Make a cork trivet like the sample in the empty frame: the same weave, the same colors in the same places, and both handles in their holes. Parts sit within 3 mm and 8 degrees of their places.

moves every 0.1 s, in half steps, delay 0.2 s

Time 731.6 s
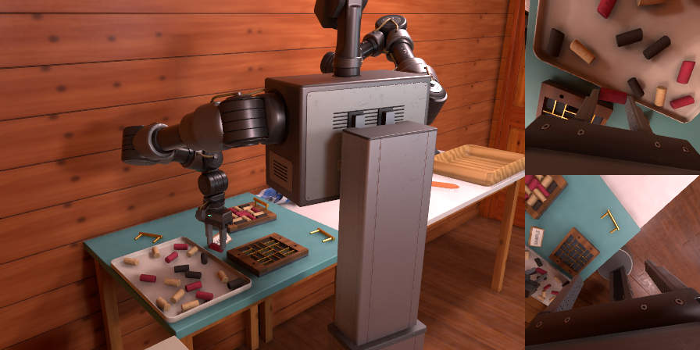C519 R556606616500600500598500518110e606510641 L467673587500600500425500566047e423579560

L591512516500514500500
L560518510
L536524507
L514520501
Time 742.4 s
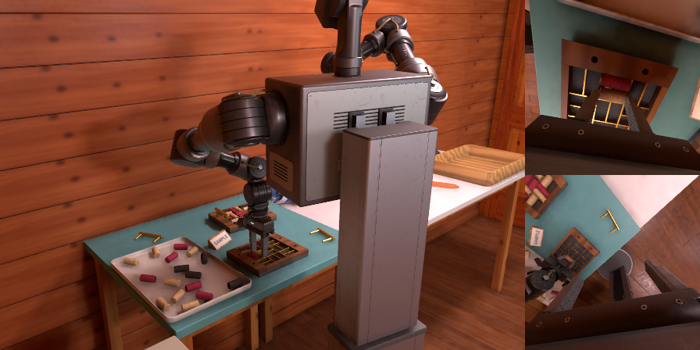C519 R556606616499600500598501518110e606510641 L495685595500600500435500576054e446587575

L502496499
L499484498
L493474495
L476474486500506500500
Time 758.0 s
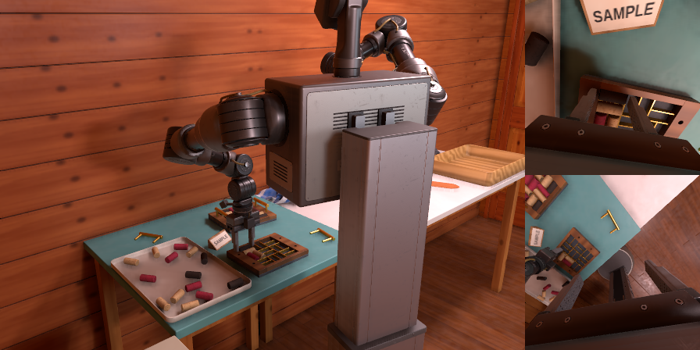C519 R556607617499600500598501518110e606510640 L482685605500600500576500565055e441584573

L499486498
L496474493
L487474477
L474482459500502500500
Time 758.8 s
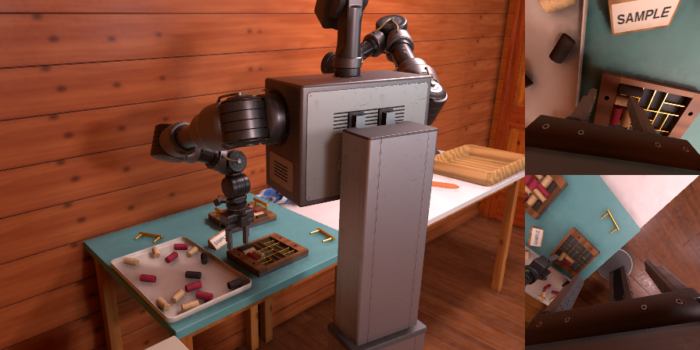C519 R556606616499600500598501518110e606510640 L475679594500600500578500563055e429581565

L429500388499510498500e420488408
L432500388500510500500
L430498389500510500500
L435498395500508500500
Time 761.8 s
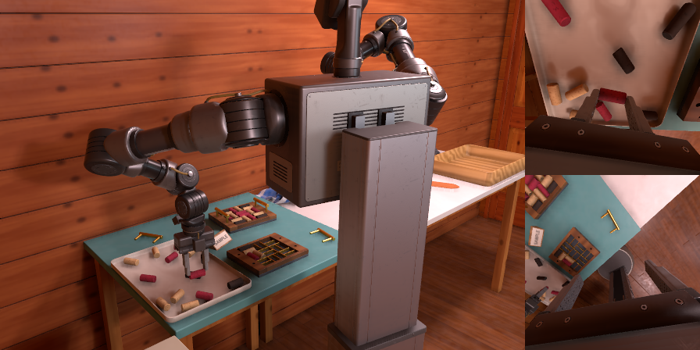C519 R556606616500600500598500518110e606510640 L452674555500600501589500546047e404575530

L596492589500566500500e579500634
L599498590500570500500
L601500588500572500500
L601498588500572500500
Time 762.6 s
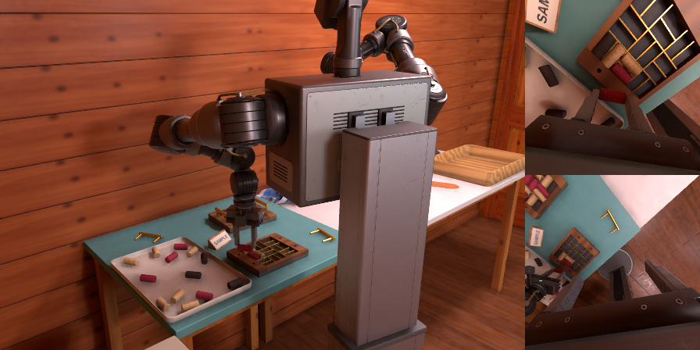C519 R556606616500600500598500518110e606510640 L490672589500600500591500458047e438575575

L594502586500558500500
L582506575502540499500
L566510562502524499500
L544520541
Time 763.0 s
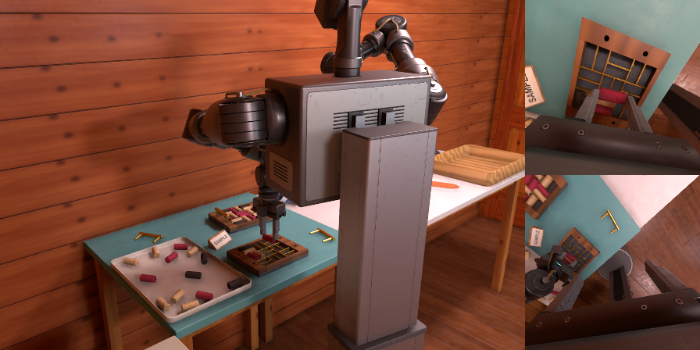C519 R556606616499600500598501518110e606510640 L508673606500600499568500427047e459574586

L527524524500504500500
L510522510
L503512503
hold
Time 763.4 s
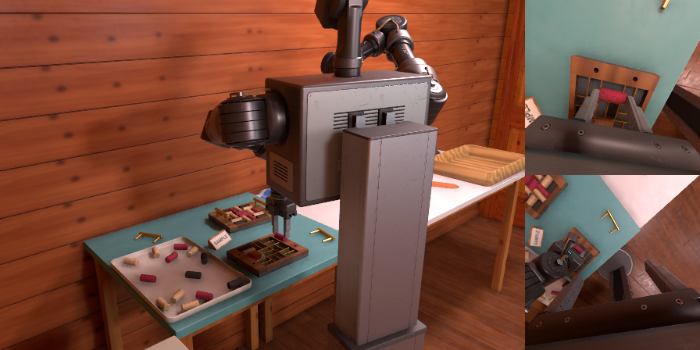C519 R556606616499600500598501518110e606510640 L515677612500600499565499424047e469576588

hold
hold
L500500500
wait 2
L502510499
L502518499
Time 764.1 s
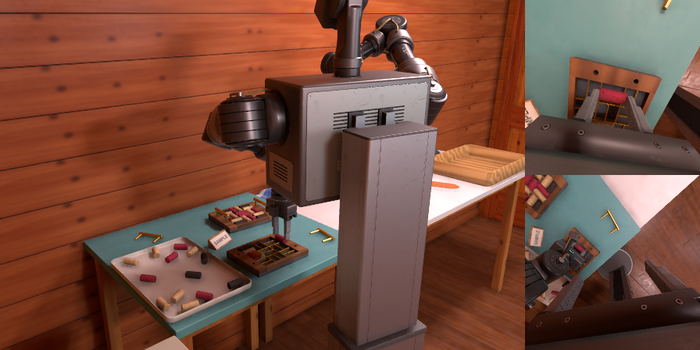C519 R556606616499600500598501518110e606510640 L515678612500600500565500424047e469577588

L502524499
L500524500503500500500
L500524500
L500524500
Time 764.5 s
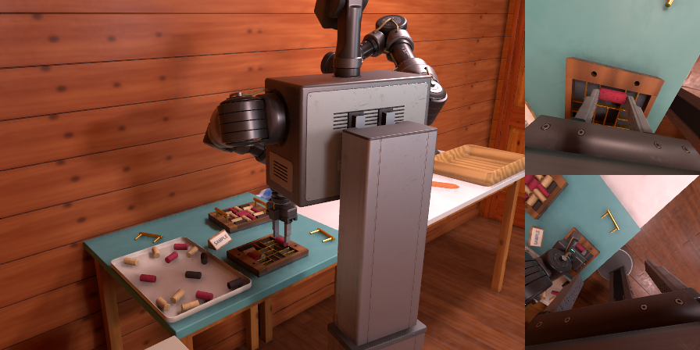C519 R556606616499600500598501518110e606510640 L515682612500600500565500424047e470580587

L500518500
L500512500
L500508500
hold
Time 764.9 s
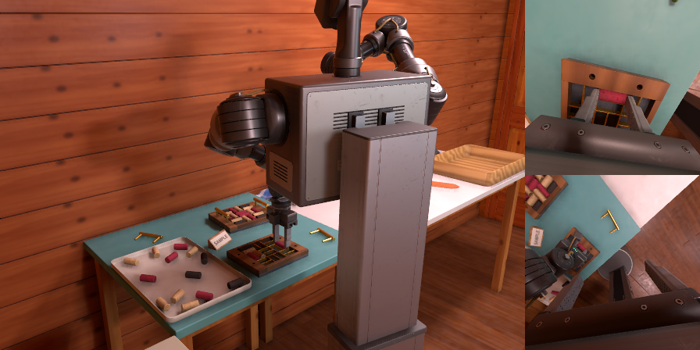C519 R556606616499600500598501518110e606510640 L515685612500600500565500424047e471582587

hold
L500504500
L500500500500500500510
L500500500500500500508
hold
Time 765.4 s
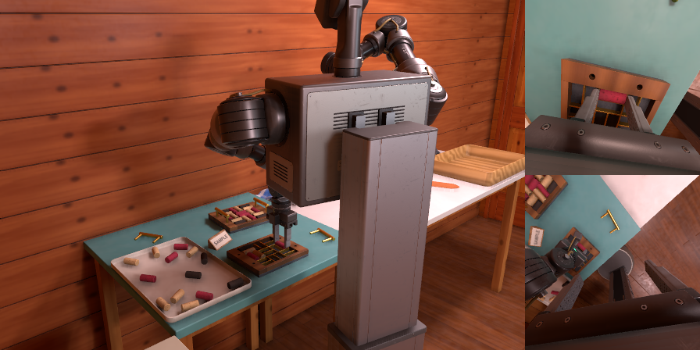C519 R556607616499600500598501518110e606510640 L515685612500600500565500424047e471582587

hold
L500496500
L496484498
L487472497
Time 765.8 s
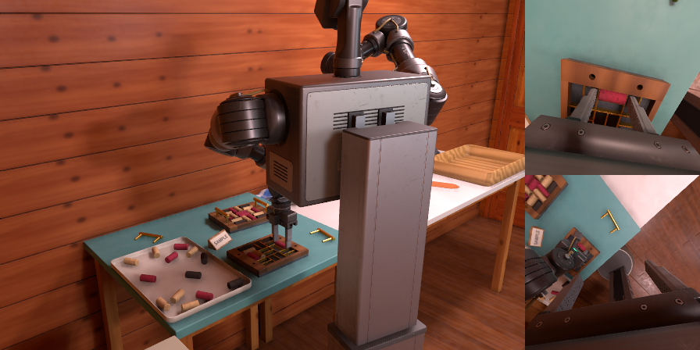C519 R556606616499600500598501518110e606510640 L515685612500600500565500424055e471582587

L465474495
L439484488
L408492482500494500500
L386494477500490500500
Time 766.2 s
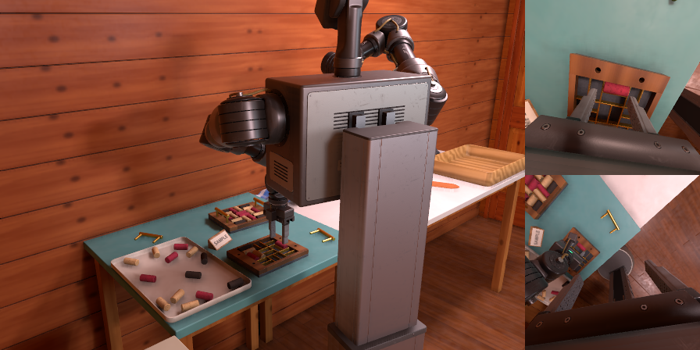C519 R556606616499600500598501518110e606510640 L509680611500600501565501424055e464578586

L369498475499484498500
L363498475499482498500
L363500475498480501500
L365500474498478501500
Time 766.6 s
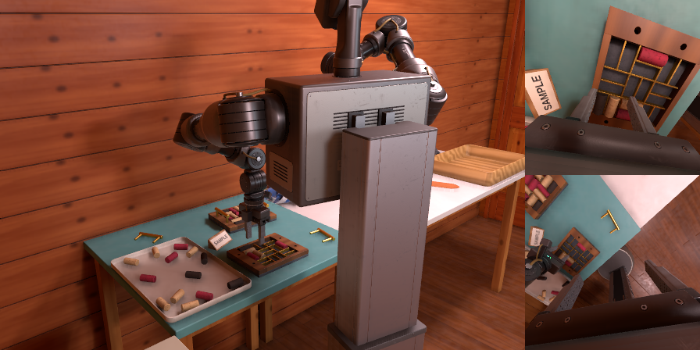C519 R556606616499600500598501518110e606510640 L485679607500600500571500430055e443575578

L366500475500478500500e417482439
L363498475500478500500e418476435
L363498475500478500500
L365500474500478500500
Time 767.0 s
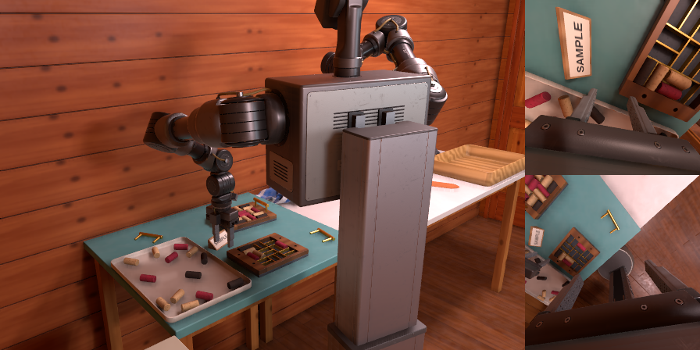C519 R556606616499600500598501518110e606510641 L458679602500600500581500441055e426572566

L363500475500478500500
L363500475500480500500
L363498475500478500500
L363498475500478500500
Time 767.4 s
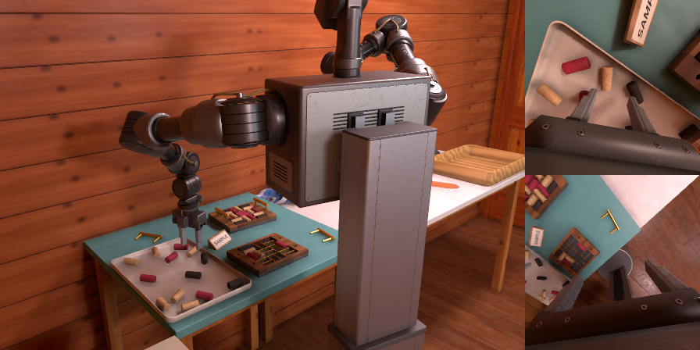C519 R556606616499600500598501518110e606510640 L434679597500600500588500453055e417570556

L365498476501480502500
L370500477501486502500
L383500480501490502500
L402500482500494500500
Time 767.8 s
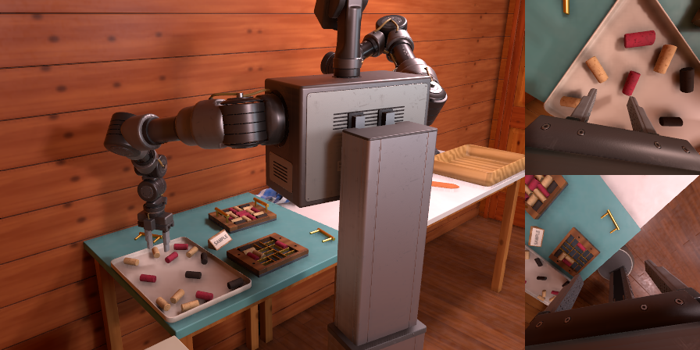C519 R556606616499600500598501518110e606510640 L404679592500600500594500466055e409569545

L429504486
L451508491
L476510496
L492508499
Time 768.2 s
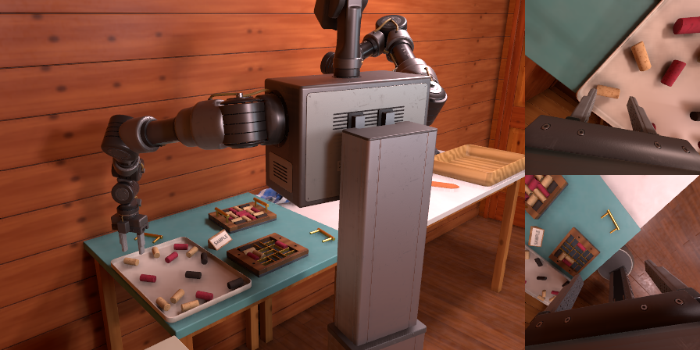C519 R556606616499600500598501518110e606510640 L389680589501600500595499469055e409571544

hold
hold
hold
hold
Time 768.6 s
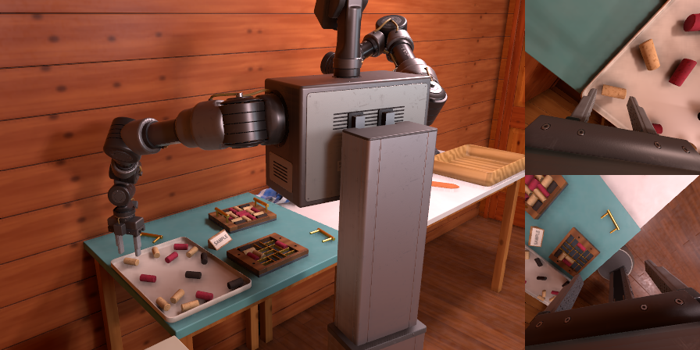C519 R556606616499600500598501518110e606510640 L388681589500600500595500469055e410573545

hold
L503512497500496500500
L506524495498492501500
L506530495
L502522499500498500460
L500512500500500500460
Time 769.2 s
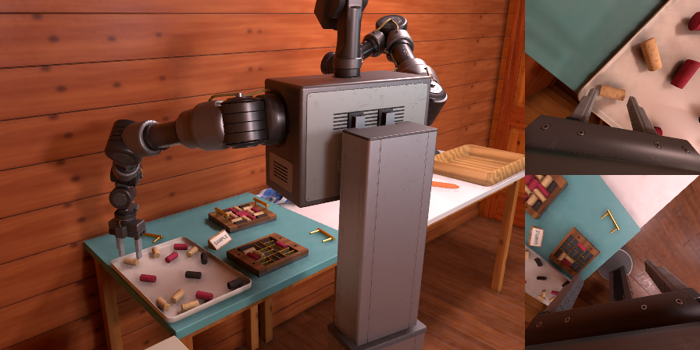C519 R556606616499600500598501518110e606510640 L388685588500600500596500472055e411575545

L500504500500500500460
hold
L502500499500500500490
L502500499500500500490
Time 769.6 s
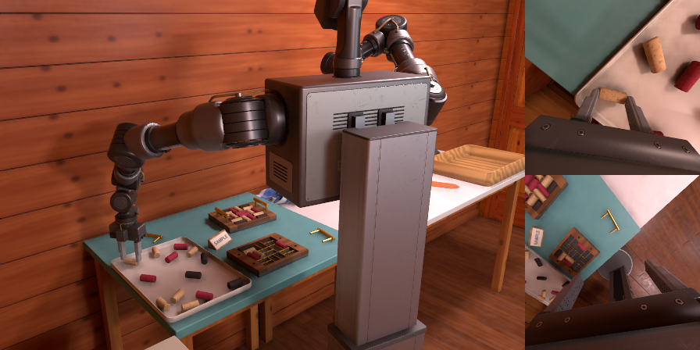C519 R556606616499600500598501518110e606510640 L388686588500600500596500472047e411577546

L500496500500500500490
L501478502
L507456502
L527442504
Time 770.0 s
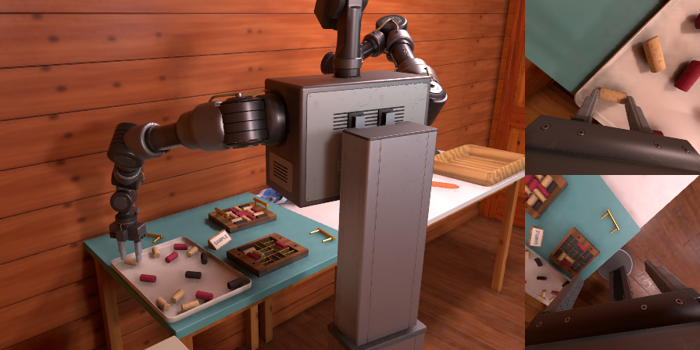C519 R556606616499600500598501518110e606510640 L389685588500600500596500472047e411576545

L551440505500502500500e479446484
L583452513500508500500e488454492
L608468518500512500500e498468504
L626486521500518500500e508488519
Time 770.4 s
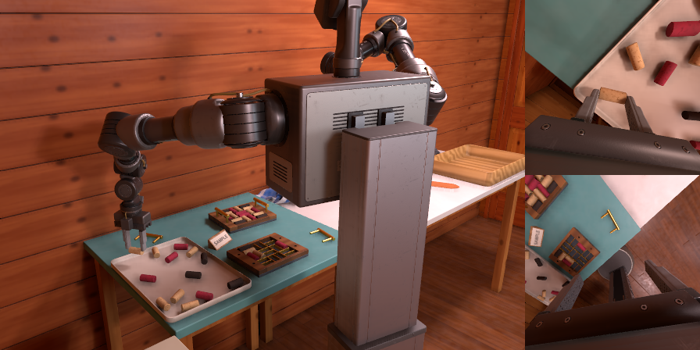C519 R556606616500600500598501518110e606510641 L397674589500600500595500470047e407566542

L634494522499520498500e517496530
L634500522499522498500e527504545
L634500522499522498500e534504555
L633500521500522500500
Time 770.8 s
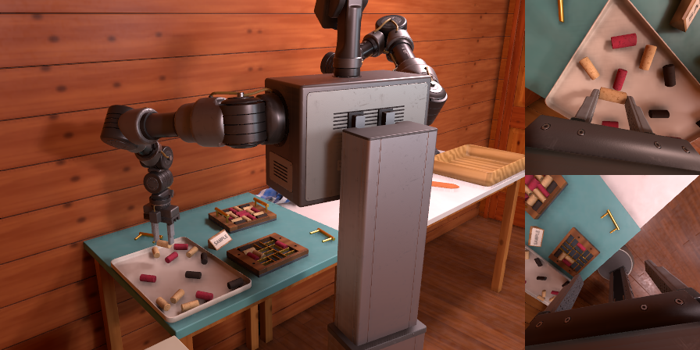C519 R556606616500600500598501518110e606510640 L423672594500600500591500458047e410564548

L636500521500522500500
L634500522500522500500
L636500521499522498500
L634500522499522498500
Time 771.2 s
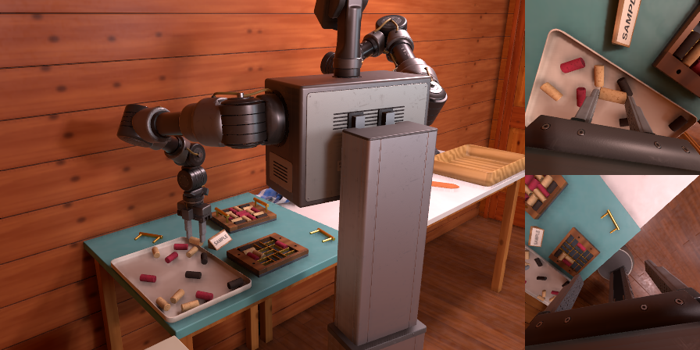C519 R556606616499600500598501518110e606510640 L446672597499600500584501446047e416565556

L634500522499522498500
L631500522500522500500
L633500521502522499500
L633502521502520499500e603512563
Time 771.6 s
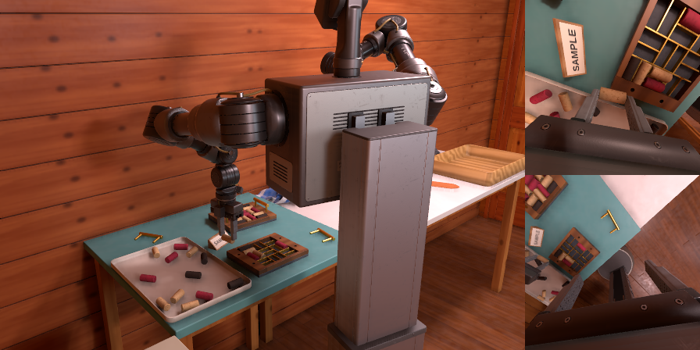C519 R556606616500600500598501518110e606510640 L472672602500600500575500434047e430569570

L626502521500516500500
L613506519500512500500
L597512514
L566520511
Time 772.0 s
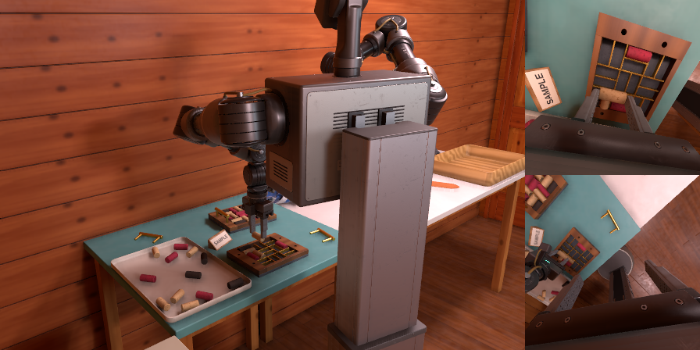C519 R556606616499600500598501518110e606510641 L500673606500600500566500425047e454572584

L539524507
L515520503
L504514499
hold
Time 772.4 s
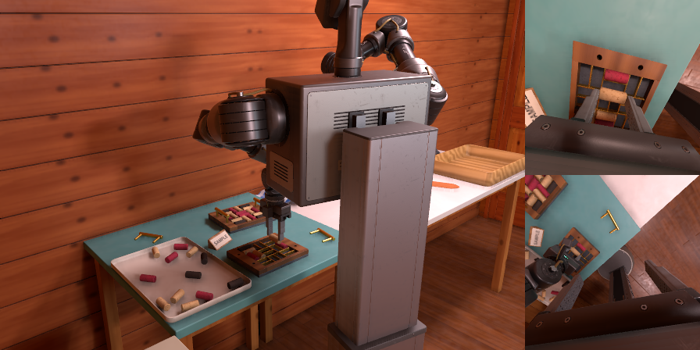C519 R556606616499600500598501518110e606510640 L510677608500600500565500424047e463576586

hold
hold
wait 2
L500508500
L500516500500498500500
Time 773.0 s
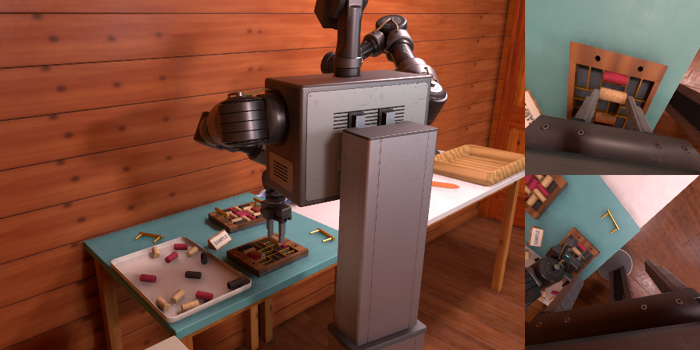C519 R556606616499600500598501518110e606510640 L510678608500600500565500424047e463576586

L502524499
L500524500
L500524500
L500522500
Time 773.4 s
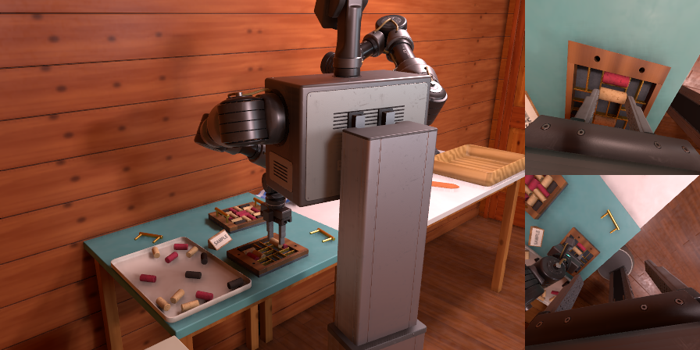C519 R556606616499600500598501518110e606510640 L510681608500600500566500425047e464579586

L500518500
L500512500
L500508500
hold
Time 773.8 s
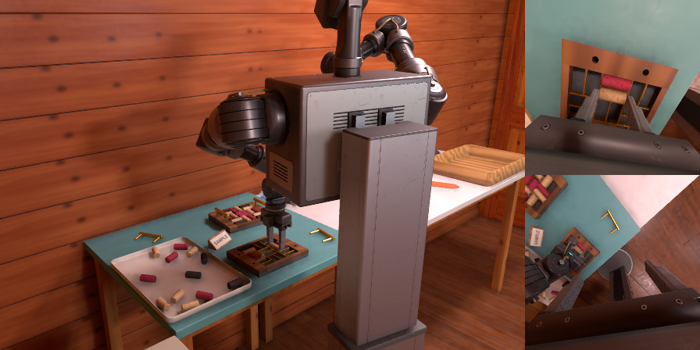C519 R556606616499600500598501518110e606510640 L510685608500600500566500425047e465581585

hold
L500504500
L500502500500498500510
L500500500500498500508
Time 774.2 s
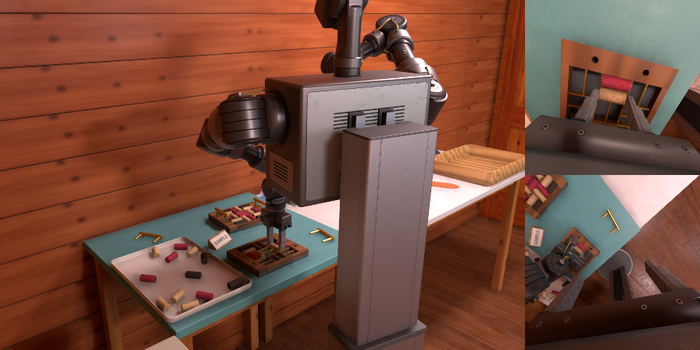C519 R556606616499600500598501518110e606510641 L510685608500600500566500425047e465581585

hold
hold
L500498500
L496486498
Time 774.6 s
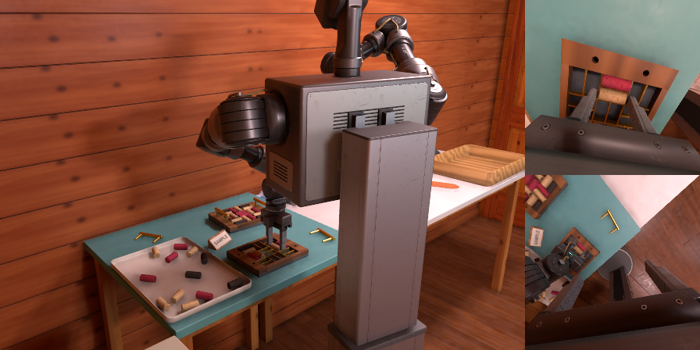C519 R556606616499600500598501518110e606510640 L510685608500600500566500425055e465582585

L492474496
L477472485
L460480473500496500500
L436488459500488500500
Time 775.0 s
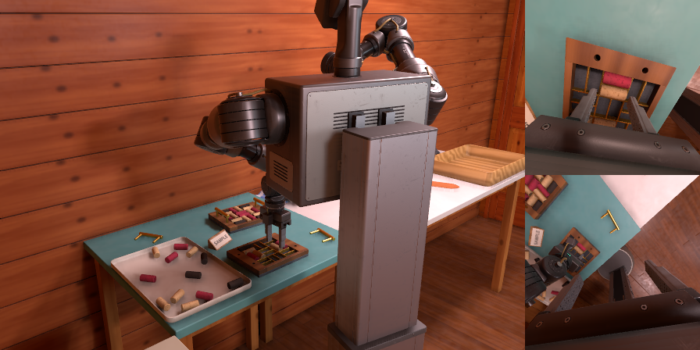C519 R556606616499600500598501518110e606510640 L508681607500600500566500425055e462579585

L417494449500478500500
L400498437500468500500
L392498431500462500500
L389498428498460501500e395490431
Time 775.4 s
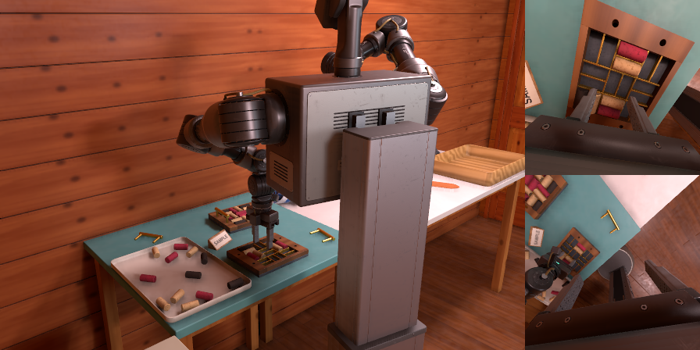C519 R556606616499600500598501518110e606510641 L493679598500600501576500435055e445578578

L391500429498458501500
L392500431500458500500
L392500431500458500500
L390498432500460500500
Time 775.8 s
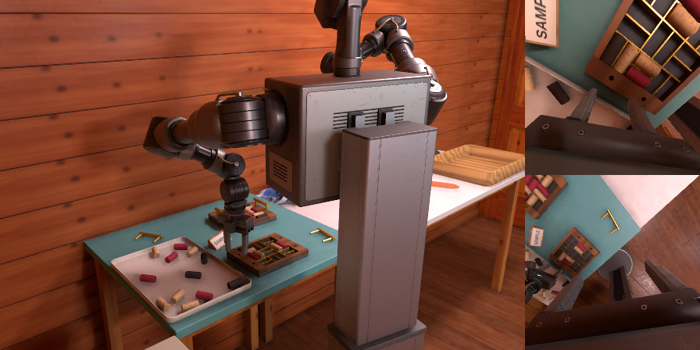C519 R556606616499600500598501518110e606510641 L472679584500600500591500459055e425576563

L396500435499464498500
L409500442499476498500e441484412
L428500453500486500500e457480432
L452504470e475492453
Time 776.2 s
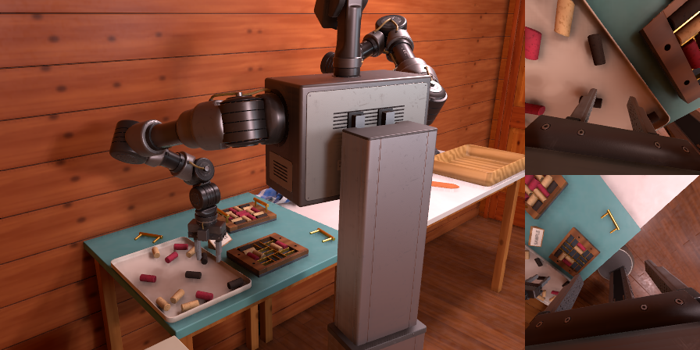C519 R556606616499600500598501518110e606510641 L451679571500600500598500481055e409574543

L469508481e486498470
L485510491e496502488
L495506497e500504497
L500504500
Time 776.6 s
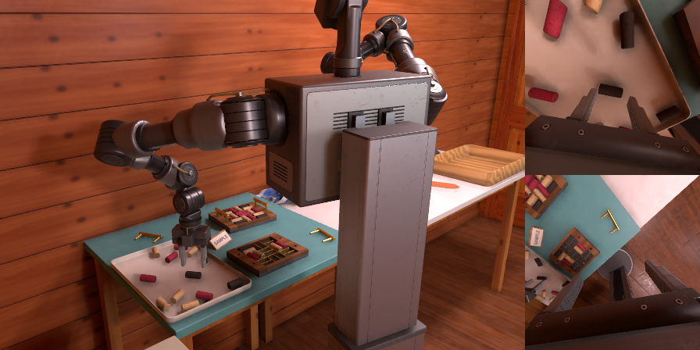C519 R556606616499600500598501518110e606510641 L444680566500600500599500484055e406573536

hold
hold
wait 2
L500512500
L498524501
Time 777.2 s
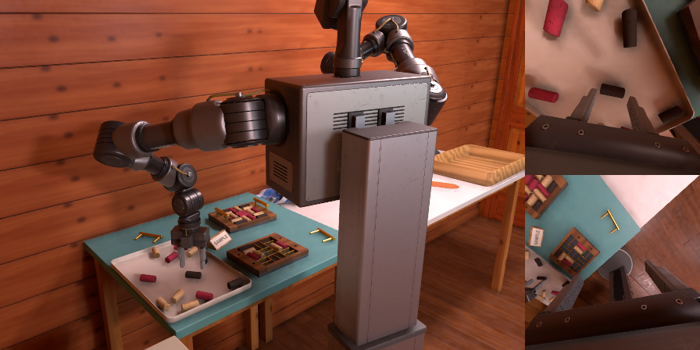C519 R556606616499600500598501518110e606510640 L444681566500600500599500484055e406573536

L500528500
L500522500500498500460
L500514500500498500460
L500506500500500500460
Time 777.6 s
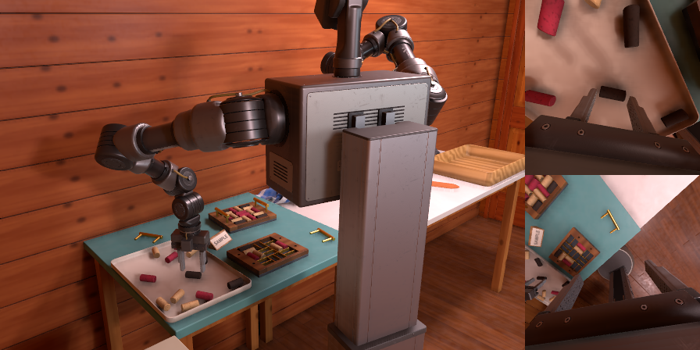C519 R556606616499600500598501518110e606510640 L444685567500600500599500484055e407576537

L500502500500500500490
L500498500500500500490
L500482500500500500490
L504464502
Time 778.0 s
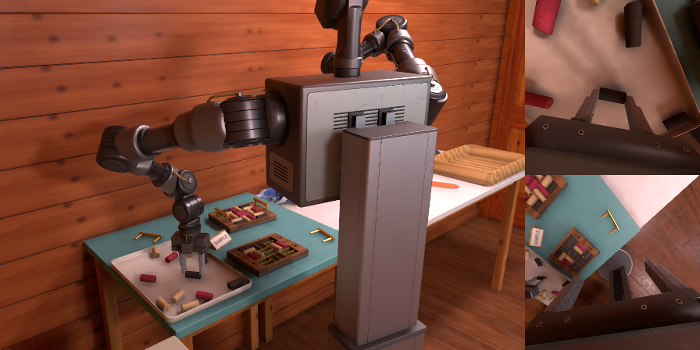C519 R556606616499600500598501518110e606510640 L444686566500600500599500484047e407577537

L522454505500496500500
L543458509498488501500
L571466517498474501500
L593476525500460500500
